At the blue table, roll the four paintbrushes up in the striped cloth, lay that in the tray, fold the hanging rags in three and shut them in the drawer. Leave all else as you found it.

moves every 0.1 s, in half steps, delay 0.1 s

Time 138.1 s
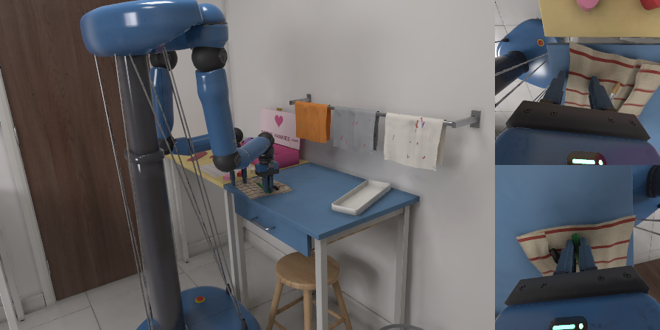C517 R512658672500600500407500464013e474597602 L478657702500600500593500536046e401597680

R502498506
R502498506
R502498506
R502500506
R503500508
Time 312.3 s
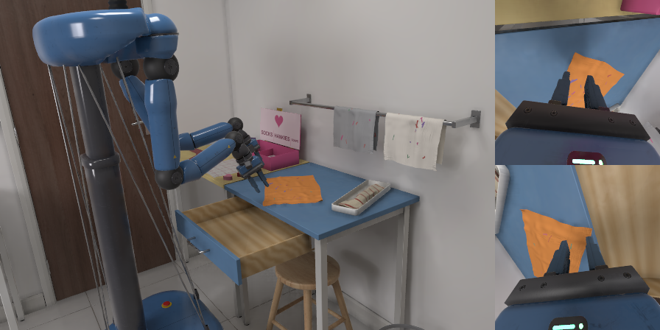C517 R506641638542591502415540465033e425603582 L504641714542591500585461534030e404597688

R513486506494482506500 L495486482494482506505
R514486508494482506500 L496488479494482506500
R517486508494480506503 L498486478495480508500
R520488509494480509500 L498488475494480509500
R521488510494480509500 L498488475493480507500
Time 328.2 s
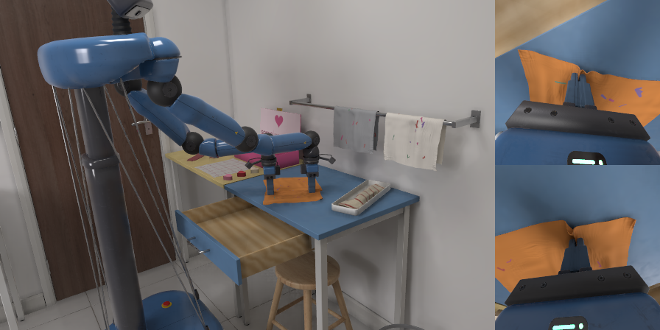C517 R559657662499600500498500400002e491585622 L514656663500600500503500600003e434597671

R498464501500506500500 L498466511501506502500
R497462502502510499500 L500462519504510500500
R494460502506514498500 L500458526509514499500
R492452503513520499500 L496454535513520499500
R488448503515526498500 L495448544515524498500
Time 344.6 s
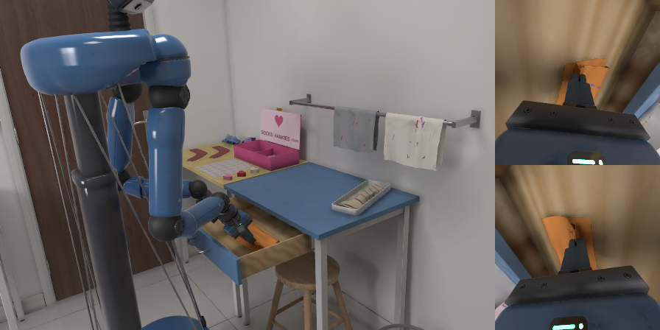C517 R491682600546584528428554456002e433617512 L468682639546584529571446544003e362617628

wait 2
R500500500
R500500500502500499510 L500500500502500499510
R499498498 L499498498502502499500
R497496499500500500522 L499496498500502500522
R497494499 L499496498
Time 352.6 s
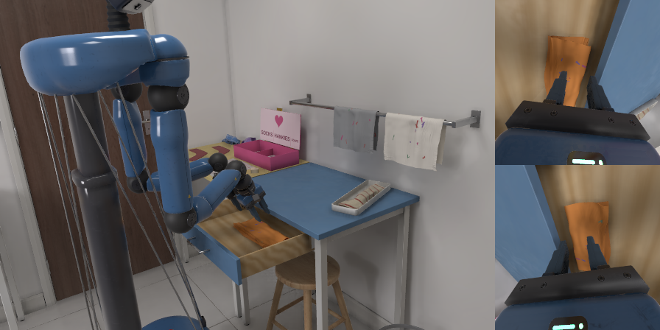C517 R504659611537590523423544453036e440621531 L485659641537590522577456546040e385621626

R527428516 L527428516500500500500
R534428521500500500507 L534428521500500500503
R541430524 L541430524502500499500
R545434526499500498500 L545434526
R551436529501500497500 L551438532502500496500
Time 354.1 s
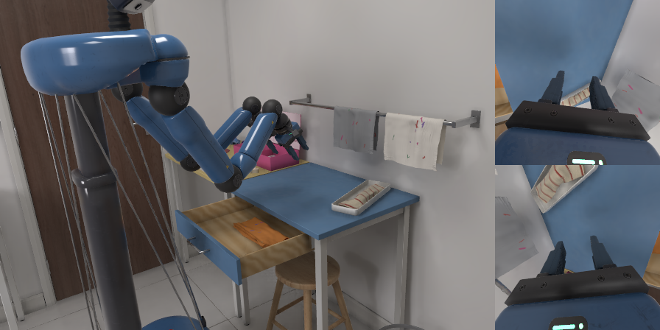C517 R547606637548583529429556457048e475606571 L529606667548583528571445543050e436605637

R555446531503500493503 L556446533505500492500
R554448532505500492500 L555446531505500492500
R555448534505500492500 L554448532505500492500
R554448532505500492500 L554448532504500491500
R554448530505500492504 L553448531504500491503
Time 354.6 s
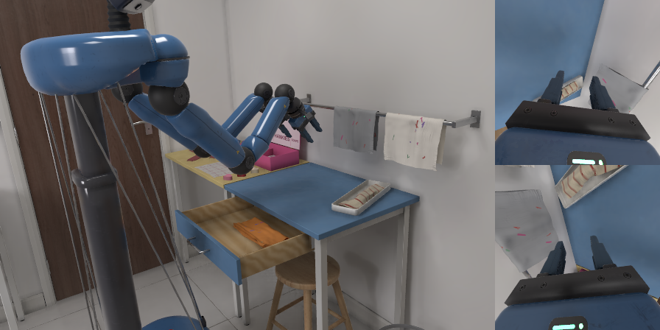C517 R565590648553578532433562459051e489591583 L546590678554578532567437540050e452591643

R554450530506500491500 L553450531505500492500
R553450531506500491500 L553450531505500492500
R551452532505500492500 L553450531505500492500
R551452532505500492500 L553452531505500492504
R551452529505500492500 L551454529505500490500
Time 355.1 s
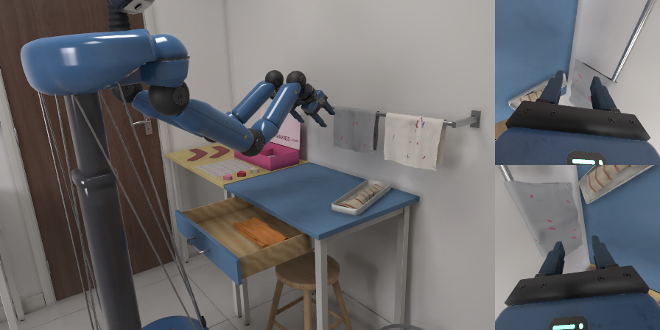C517 R580576657559573536438569462052e497577589 L561576687559573535562431537054e462576648

R547456525505500492500 L548458527504500491500
R527474516503500493500 L527474516
L508490505502500499500
L499498498502500499500
hold
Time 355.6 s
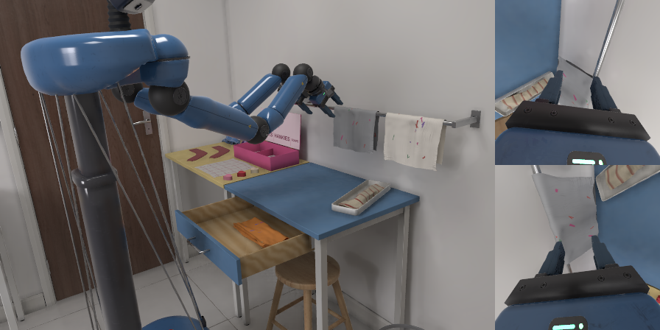C517 R586571661562570537441572463052e501570591 L568571691562570537560428536054e465569649

hold
hold
R502500499
hold
hold
hold
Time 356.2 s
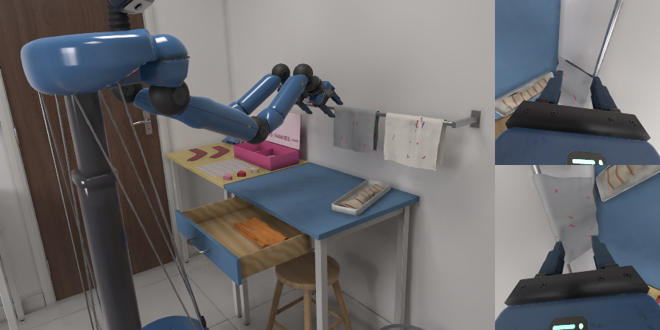C517 R586571661562570537441572464052e501570591 L568571691562569537559428536054e465569649

B502498500
B506492500
B512485499
B518479499
R508506495501500502500 B522474499
B523473498
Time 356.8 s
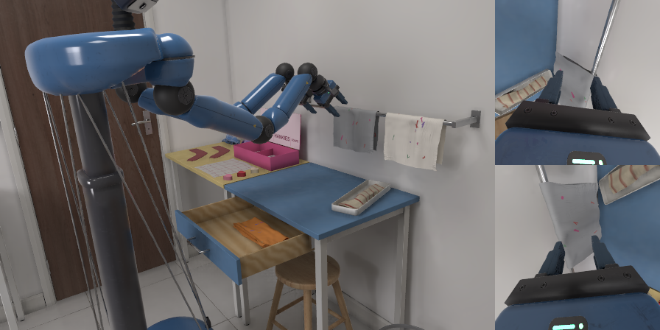C517 R594570658562569537441572464052e512571587 L576570687562569537559428536054e476569645

B521475498
B517480499
B511487500
B505495500
hold
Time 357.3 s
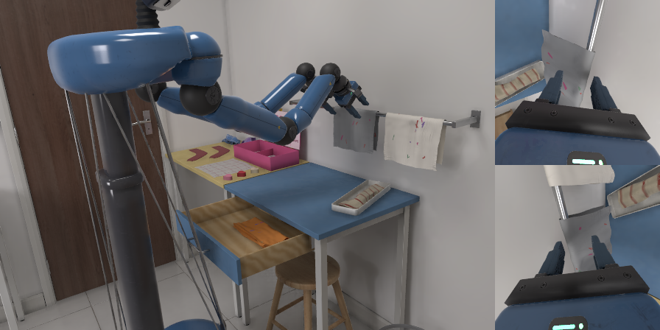C517 R611571651561570537440572464052e524571583 L592571681562570537560428535054e488569641

hold
hold
hold
R505502497
hold
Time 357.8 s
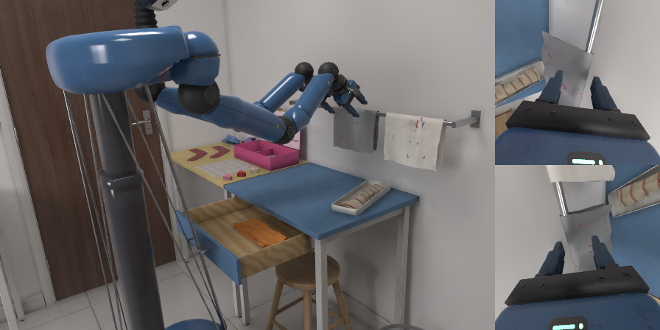C517 R609571652562570537440572464052e523571583 L591570682562569537560428535054e488569641

hold
hold
R511510510504500495500 L511512510504500495500
R526524519505500490500 L526526519505498490500
R533532522505498490500 L533532522505498490500
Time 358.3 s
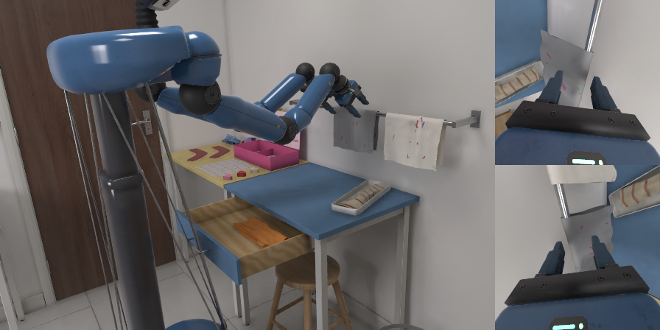C517 R611573653563567538442574465052e524571583 L593573683564567538558426534054e488570642

R530528521506498491500 L530528521505498492500
R528524518505500492500 L528524518505500492500
R527520516503500493500 L527520516505500492500
R526518514503500493500 L526520514503500493500
R526518514504500495500 L526518514502500496500
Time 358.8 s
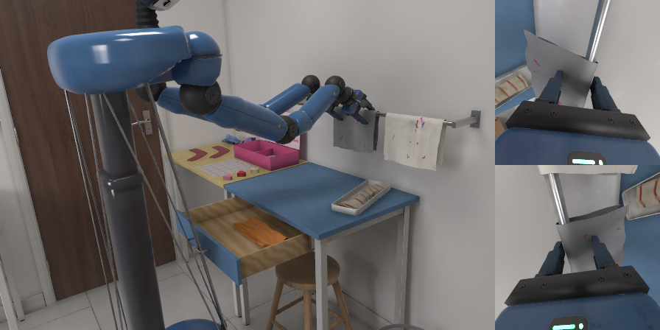C517 R620580659568561541448579468052e525569583 L602580689568561541552421532054e489567643

R524518516504500495500 L524518516502500496500
R523518514502500496500 L523518514502500496500
R519516512501500497500 L518518510502500496500
R514514508 L514512508
R508510505502500499500 L508510505
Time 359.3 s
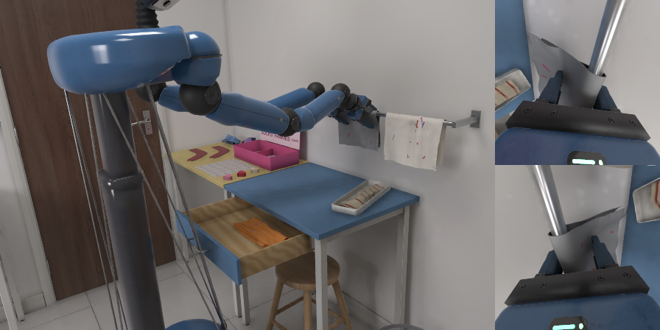C517 R626585663570558542451582470052e527562584 L608586693570557542549418530054e491561644

R504508502 L504506502
L503504501
R500500500
hold
hold
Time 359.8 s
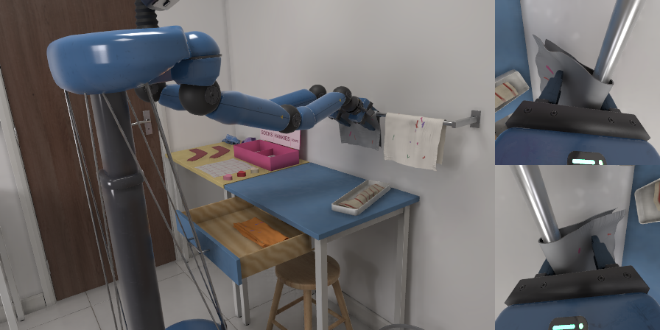C517 R627587664570557543451582470052e528561584 L609587694570557543549418530054e492559645

hold
hold
hold
L499500498
R499502498 L497502499
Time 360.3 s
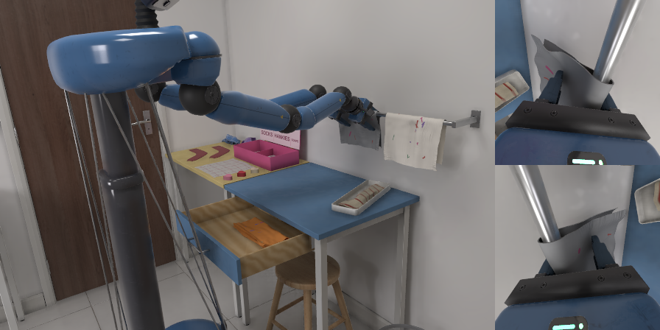C517 R627587664570557543451582470052e528561584 L609587693570557543549418530054e492559645

R496504498 L497502499
R496506498 L497502499
R496508498
R495508496 L499502498
R496508498
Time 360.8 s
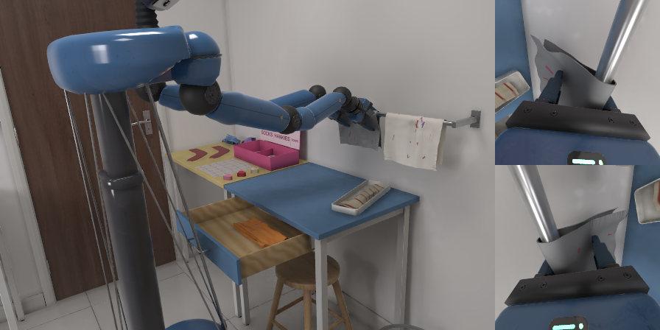C517 R627587663570557543451582470053e527562584 L609587693570557543549418530054e491560644

L497504499
R496508498 L496502498
R493506497 L496500498
R491504496 L495498496
R490502495 L492496495
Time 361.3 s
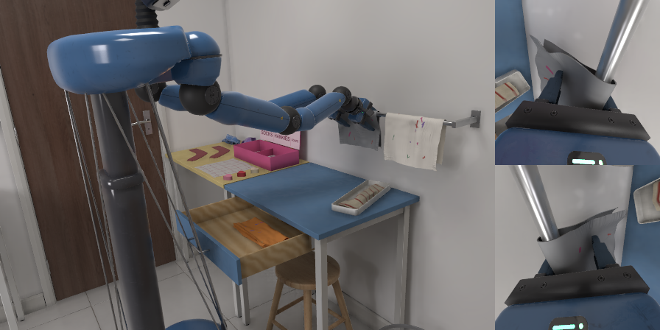C517 R626587663570557543451582470053e527563584 L608587693570558542549418530055e491561644

R489502493 L491494494
R486500492 L490494492
R486500492 L490492492
R486500492 L489492493
R486500492 L489494493
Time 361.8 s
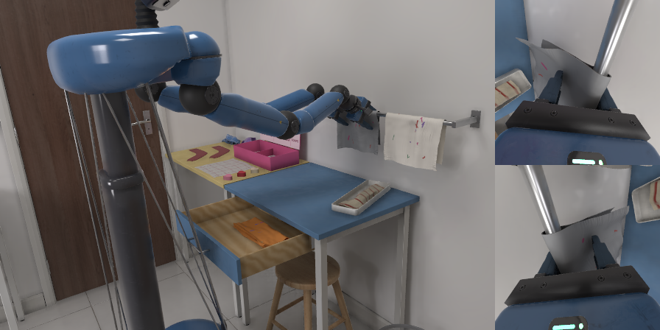C517 R624585662570557543451582470053e526567583 L606585692570558542549418530055e489565643

R486500492 L487494491
R485500491 L487492491
R485498491 L487492491
R483498492 L487494491
R484498494 L487494491
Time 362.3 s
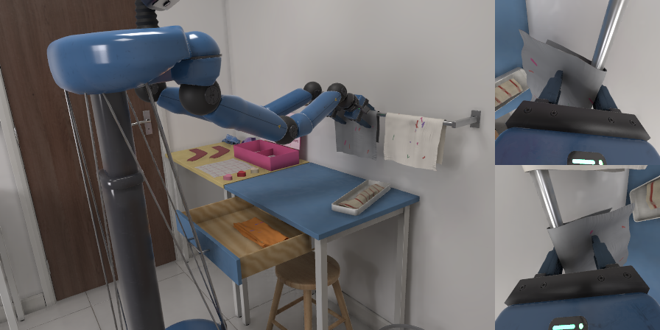C517 R621583660570557543451582470053e524571582 L603583690570557543549418530055e488569643

R486498492 L487494491
R486500492 L487494491
R486500492 L489494493
R487498494 L489494493
R490500495 L491494494
